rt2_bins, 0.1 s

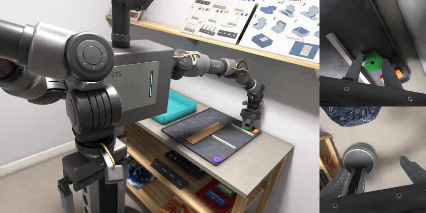R 421 -259 348, 0 0 -100, 13 -99 0, 110. L 152 867 20, 0 0 -100, 63 78 0, 39. Base. Camera 741 -393 733, -68 59 -44, 62 78 9

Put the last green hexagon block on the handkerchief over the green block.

0 128 128 128 128 128 128 0 128 128 132 128 128 128 183 128 128 128
